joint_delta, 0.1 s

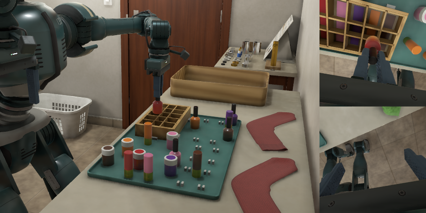R joints 117 76 -89 128 -67 107 -125, 310 -301 270, 0 0 -100, 0 -100 0, 110. L joints 86 74 -82 130 -88 93 66, 337 280 144, 0 -1 -100, 17 -99 1, 15. Torso joints 383. Base. Camera 886 -786 520, -43 84 -33, 89 46 2

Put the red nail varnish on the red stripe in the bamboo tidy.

L485571506452492494380494
